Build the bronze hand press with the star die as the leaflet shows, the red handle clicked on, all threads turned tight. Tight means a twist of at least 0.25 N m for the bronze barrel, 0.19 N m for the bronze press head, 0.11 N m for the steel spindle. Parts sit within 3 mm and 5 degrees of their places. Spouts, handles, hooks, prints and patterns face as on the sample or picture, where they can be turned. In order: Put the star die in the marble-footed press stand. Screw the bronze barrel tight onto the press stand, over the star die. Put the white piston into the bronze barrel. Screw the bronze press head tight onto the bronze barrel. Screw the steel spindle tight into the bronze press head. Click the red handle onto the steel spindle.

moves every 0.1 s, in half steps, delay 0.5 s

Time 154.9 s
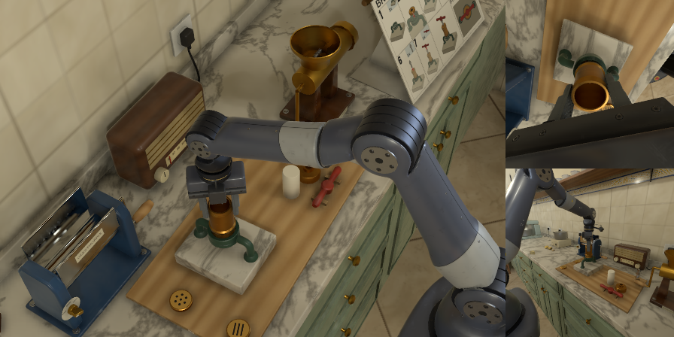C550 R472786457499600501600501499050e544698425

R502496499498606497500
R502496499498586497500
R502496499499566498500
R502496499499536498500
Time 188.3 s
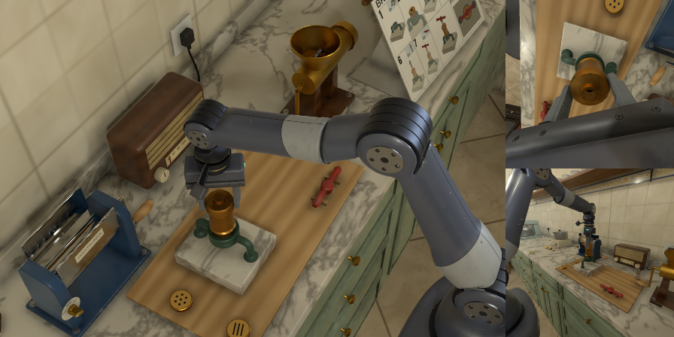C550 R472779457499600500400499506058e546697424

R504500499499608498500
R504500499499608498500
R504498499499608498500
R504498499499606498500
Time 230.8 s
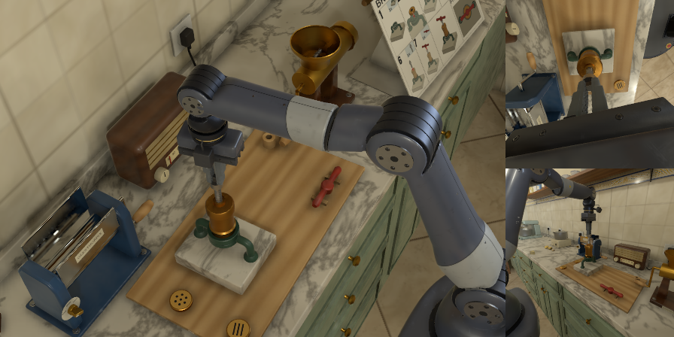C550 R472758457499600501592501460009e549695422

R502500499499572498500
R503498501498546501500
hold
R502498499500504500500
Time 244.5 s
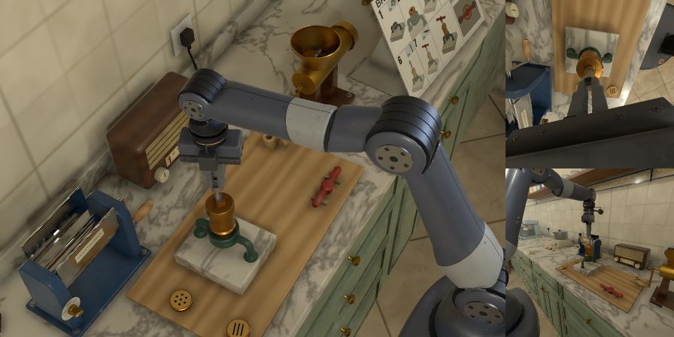C550 R472761457499600501598501480009e549695423

R502498499500592500500
R502498499500572500500
R503498501498544501500
R503498501498518501500
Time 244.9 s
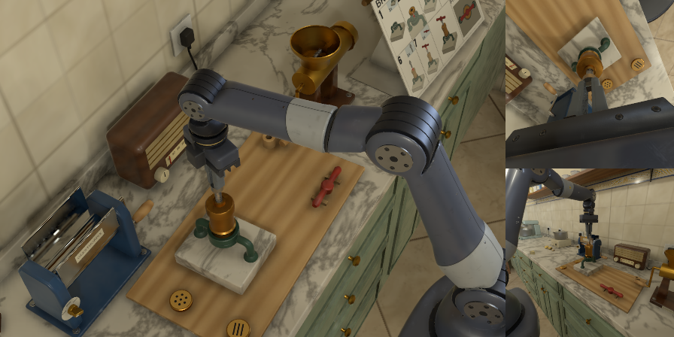C550 R472761457499600501555501416009e549695423

hold
hold
R502498499500500500511
hold
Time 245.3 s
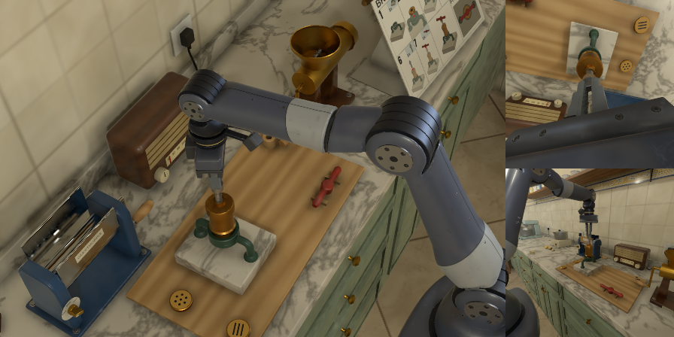C550 R472761457499600501491501400009e549695423

hold
hold
R503498501500494500500
R503498501500474500500
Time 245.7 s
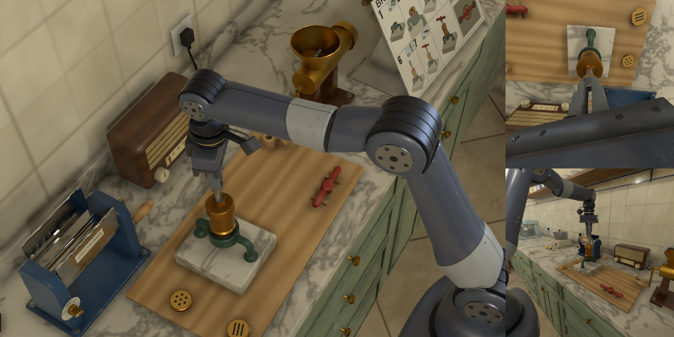C550 R472761457499600501483501401009e549695423

R503500501500448500500
R503500501500424500500
R503498501498406501500
R503498501498400501500
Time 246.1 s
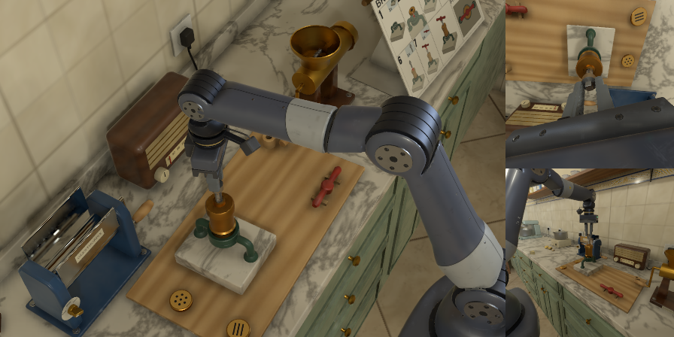C550 R472761457499600501483501401020e549695423

R503498501500398500500
R503498501500396500500
R502498499500396500500
R503498501501396502500
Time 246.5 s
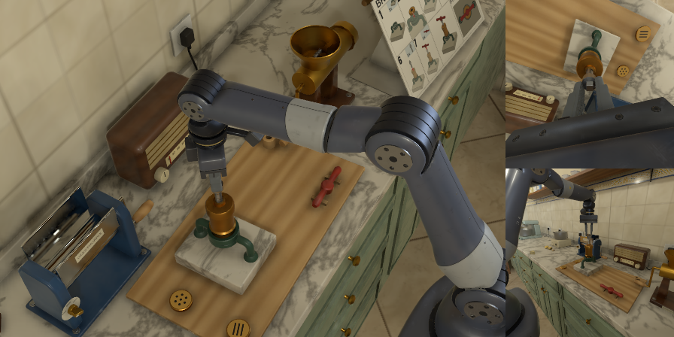C550 R472761457499600501528501404020e549695423

R503498501501398502500
R503498501500398500500
R502500499500398500500
R502500499498398501500
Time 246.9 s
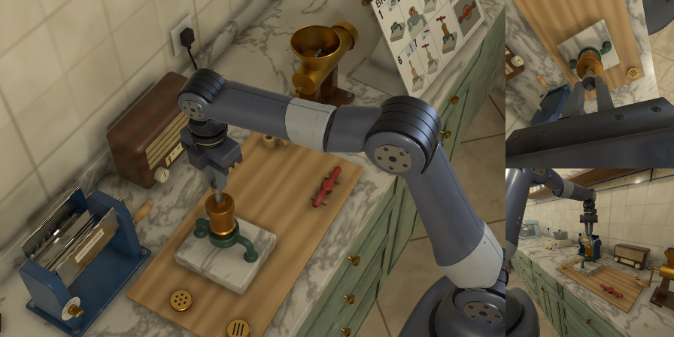C550 R472761457499600500582501443020e548695423

R503498501498396501500
R503498501500398500500
R503498501500398500500
R503498501500396500500
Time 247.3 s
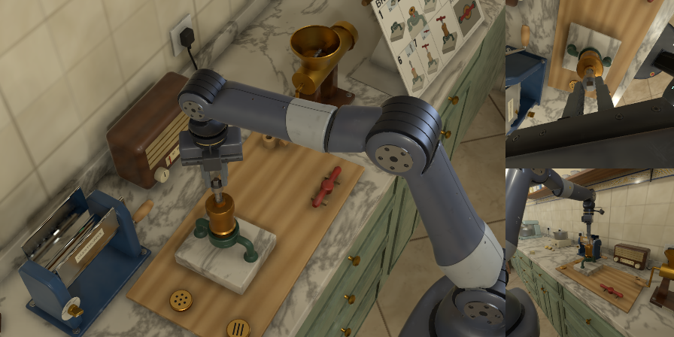C550 R472761457499600501598501518020e549695423

R503498501500396500500
R503500501501398502500
R503500501501398502500
R504498499500396500500
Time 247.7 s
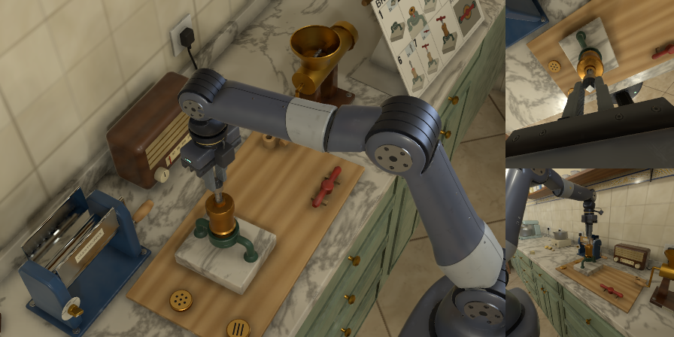C550 R472761457499600500558500581020e549695423

R502498499500396500500
R502498499500396500500
R503498501500402500500
R503498501500418500500
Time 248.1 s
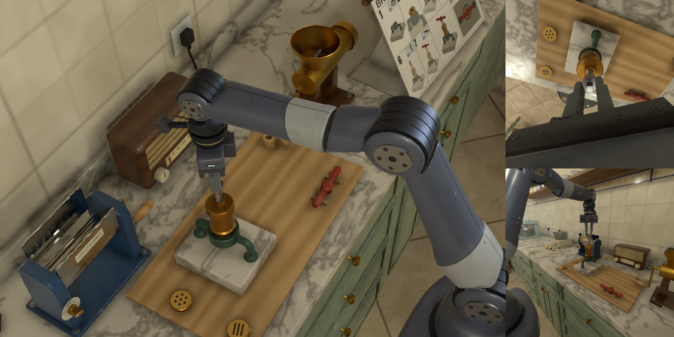C550 R472761457499600501484499599020e548695423

R503498501498440501500
R503498501498468501500
R503500501
hold
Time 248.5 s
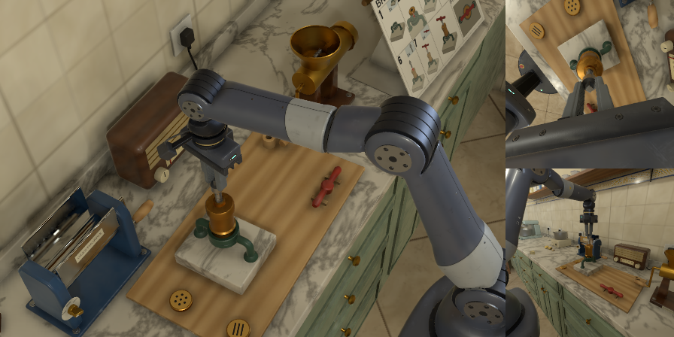C550 R472761457499600501419499559020e548695423

R503498501501500502480
hold
hold
hold
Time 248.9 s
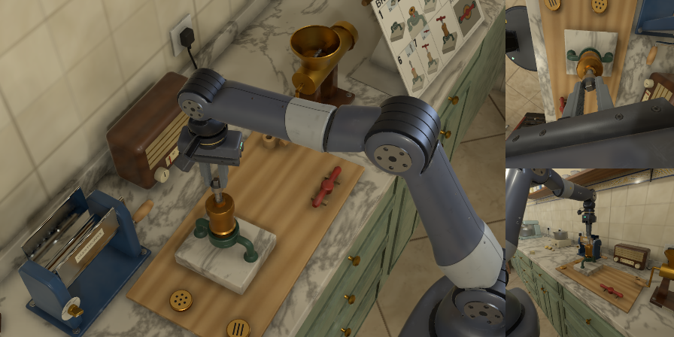C550 R472761457499600500401499517020e548695423

R502500499500506500500
R502500499500528500500
R502500499500552500500
R502500499499576498500
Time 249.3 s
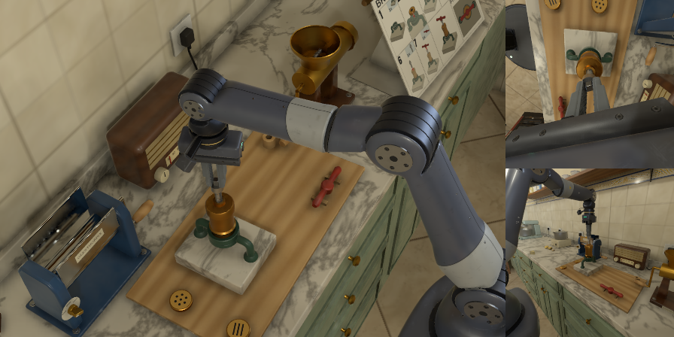C550 R472761457499600501401499516010e549695423

R502500499499594498500
R502500499500600500500
R502500499500602500500
R502500499499602498500
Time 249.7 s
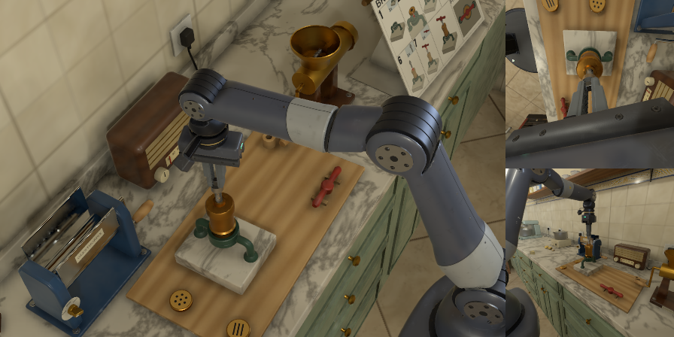C550 R472761457499600501405499530009e549695423

R502500499499602498500
R502500499500602500500
R502500499500604500500
R503500501499604498500
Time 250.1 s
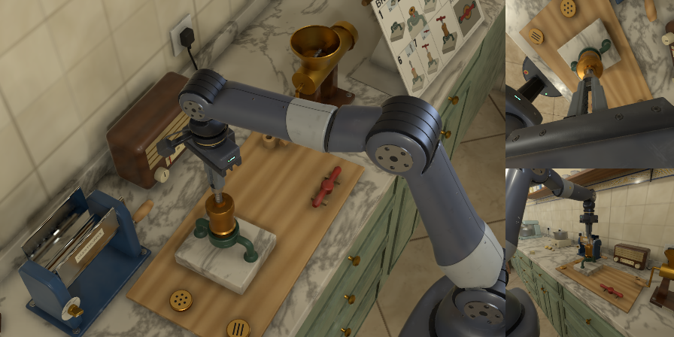C550 R472761457499600501447499585009e549695423

R503500501499602498500
R502500499500602500500
R502500499500602500500
R502500499499602498500
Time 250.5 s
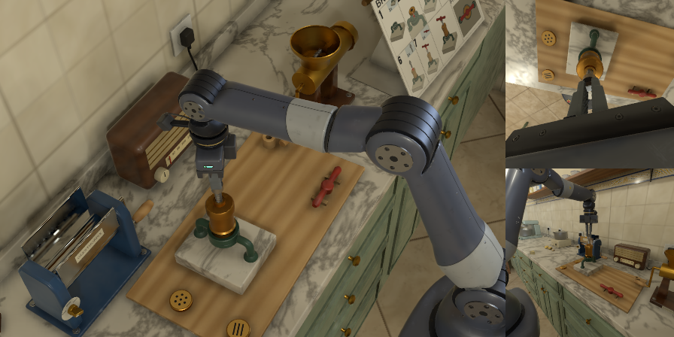C550 R472761457499600501512499599009e549695423

R503500501500604500500
R503500501500602500500
R503500501500602500500
R502500499500602500500
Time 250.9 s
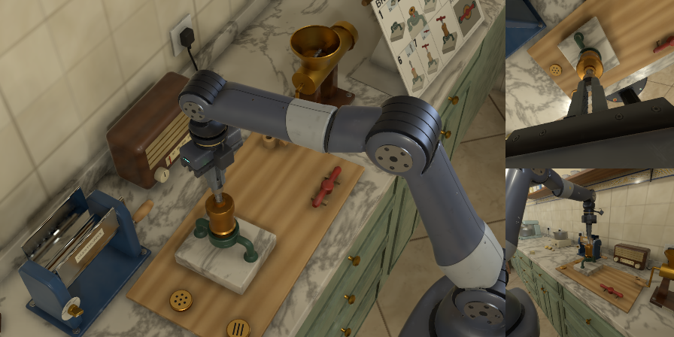C550 R472761457499600501584500554009e549695423

R502500499500604500500
R503500501500604500500
R503500501500602500500
R503500501500604500500
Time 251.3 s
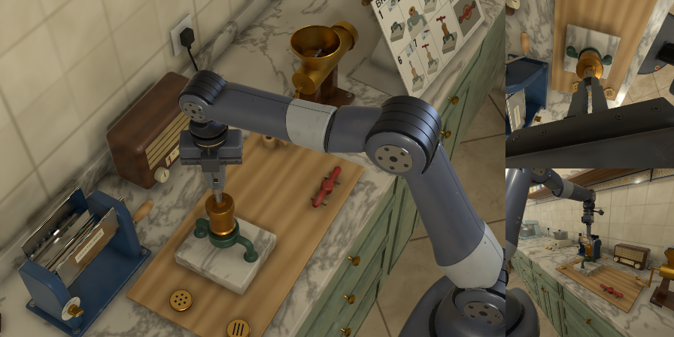C550 R472762457499600501599501489009e549695423

R503500501500600500500
R502500499500580500500
R502500499500560500500
R503500501500532500500
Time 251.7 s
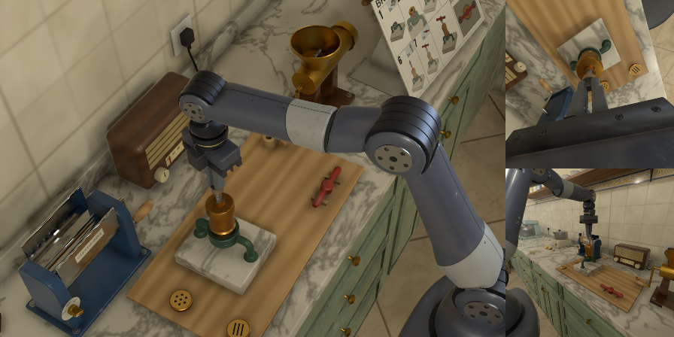C550 R472762457499600501556501417009e549695423

hold
hold
R502500499500500500511
hold
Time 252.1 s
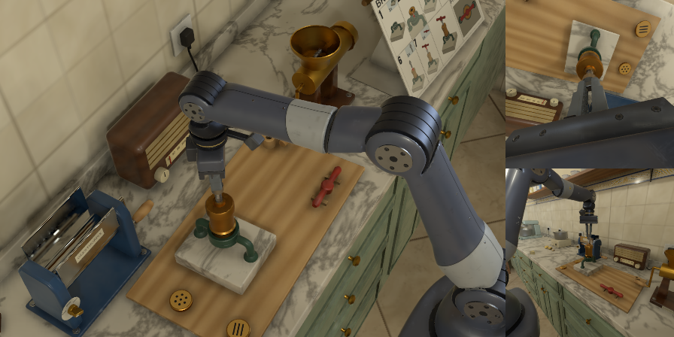C550 R472762457499600501497501400009e549695423

hold
R503498501
R503498501500494500500
R503498501500474500500
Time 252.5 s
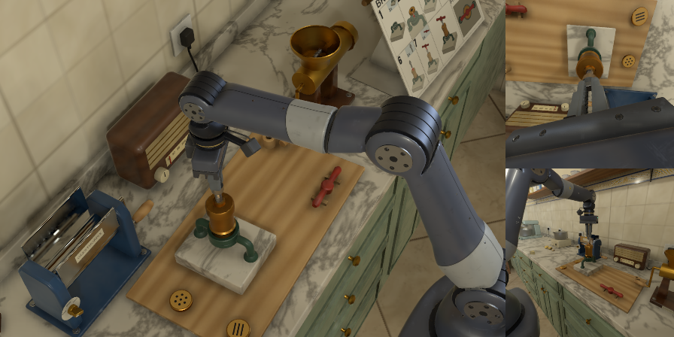C550 R472762457499600501483501401009e549695423

R503498501500450500500
R503498501498424501500
R503498501498406501500
R503498501500398500500
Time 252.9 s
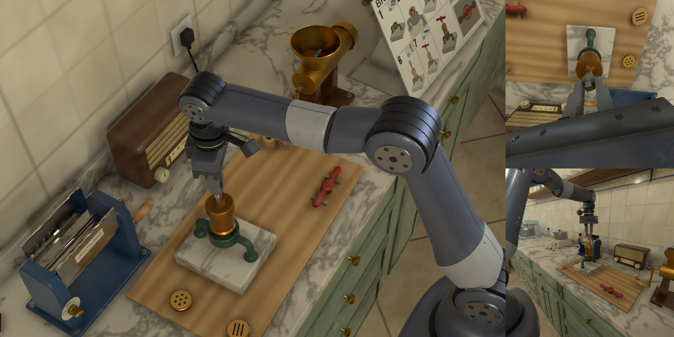C550 R472762457499600501483501401020e549695423

R503498501500398500500
R503500501500398500500
R503500501500398500500
R502498499500396500500
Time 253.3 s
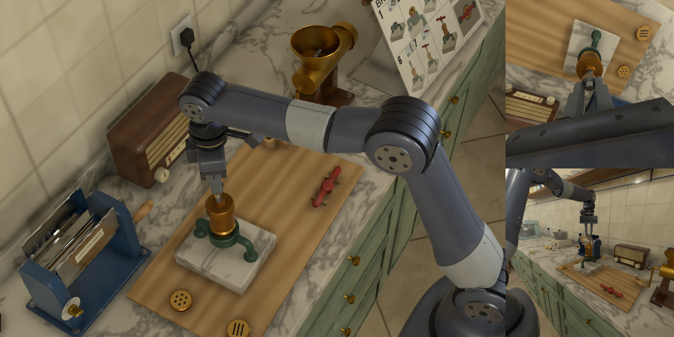C550 R472762457499600501519501402020e549695423

R502498499498398501500
R503498501498398501500
R503498501501400502500
R503498501501400502500
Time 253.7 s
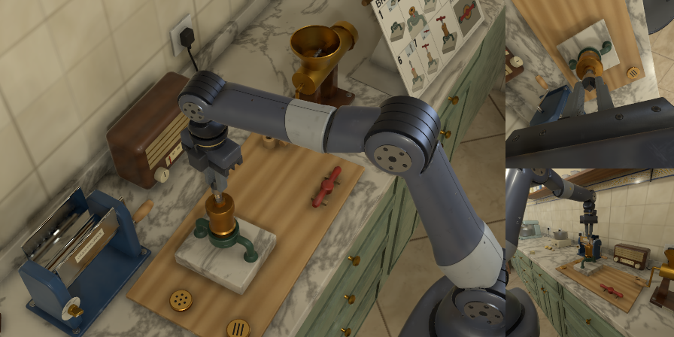C550 R472762457499600501582501442020e548695423

R503498501500398500500
R503500501500398500500
R503500501500402500500
R502498499500420500500
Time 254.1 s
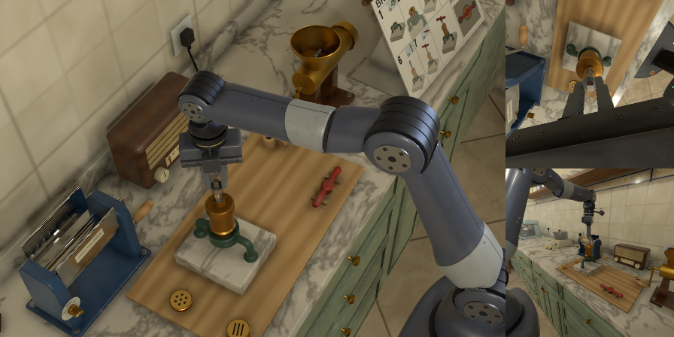C550 R472762457499600500599500517020e548695423

R502498499500442500500
R503498501500470500500
hold
hold
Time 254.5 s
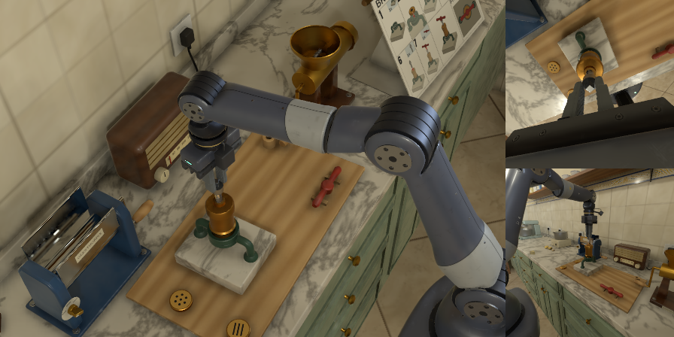C550 R472762457499600501558500581020e548695423

R503500501498500501480
hold
R503498501500500500500
hold
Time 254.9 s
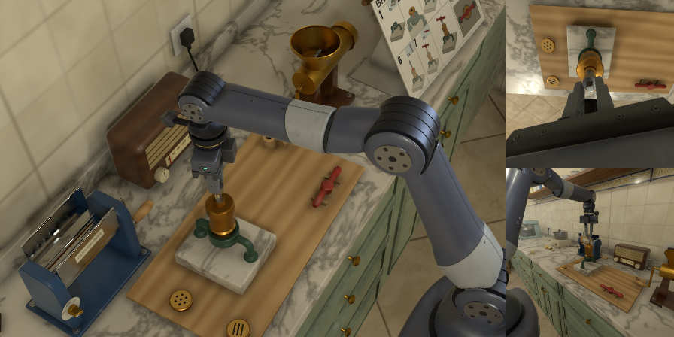C550 R472762457499600501517499599020e548695423

R503498501500504500500
R503498501500524500500
R503498501500546500500
R503498501500568500500
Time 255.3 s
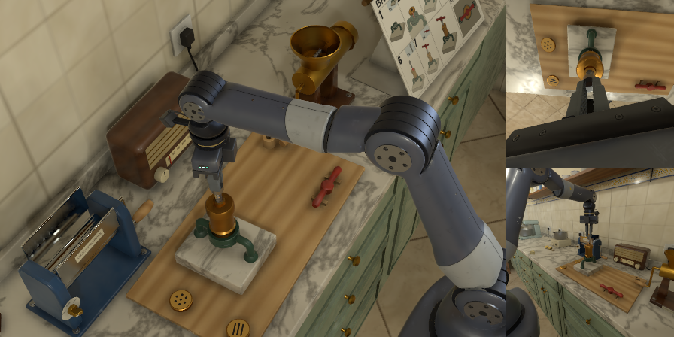C550 R472762457499600500517500599010e548695423

R503498501500584500500
R502498499500590500500
R502498499500592500500
R502498499500592500500
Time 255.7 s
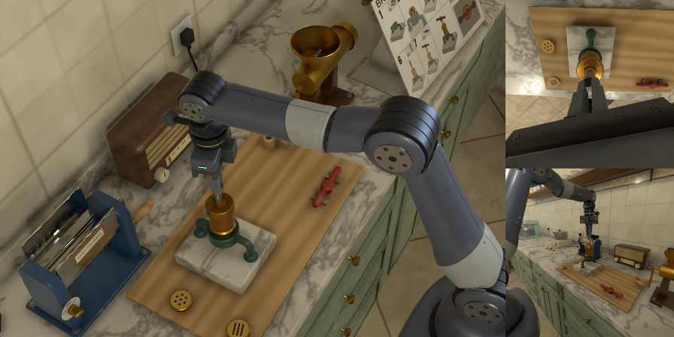C550 R472762457499600500529500596009e548695423

R502498499499592498500
R502498499499590498500
R502498499500588500500
R502498499500578500500
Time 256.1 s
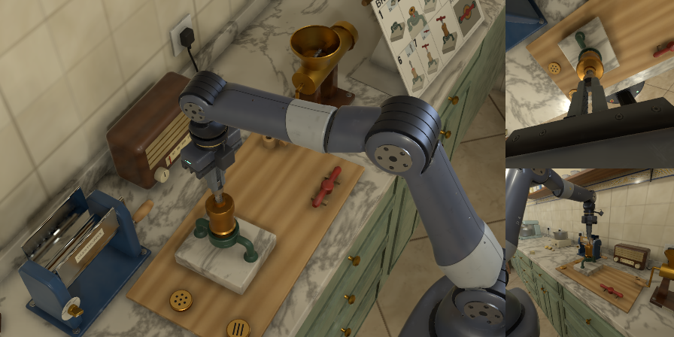C550 R472762457499600500574501567009e549695423

R502498499500562500500
R502498499500546500500
R502498499500532500500
R502498499500522500500
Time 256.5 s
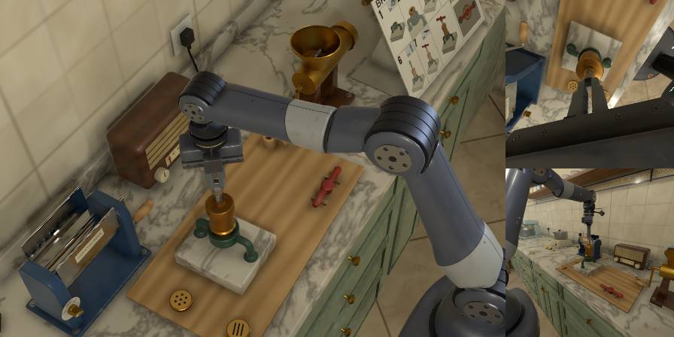C550 R472762457499600501600501495009e548695423

R502498499500514500500
hold
hold
R502498499500502500511
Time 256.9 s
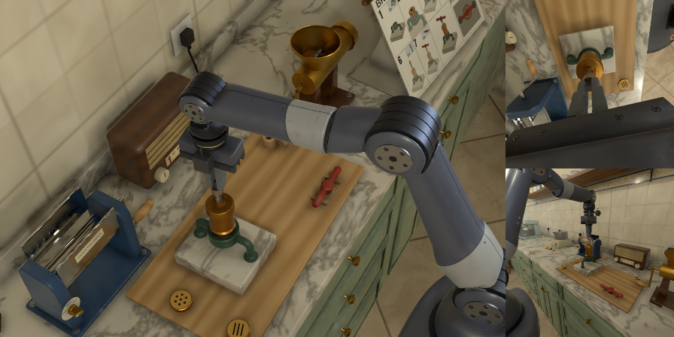C550 R472763457499600501589501455009e548695423

hold
hold
hold
hold
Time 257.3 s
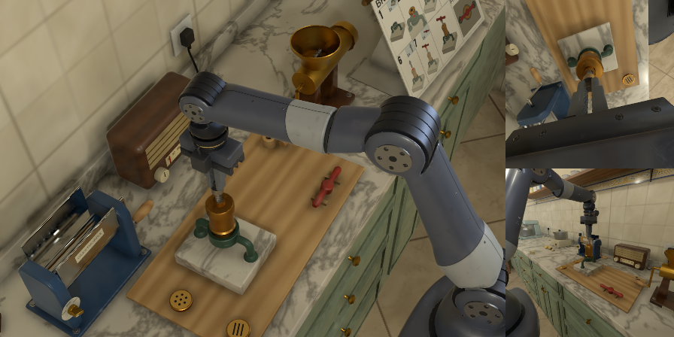C550 R472763457499600501585501448009e548695423

hold
R503484501
R504468502500500500524
R517458510501500502500
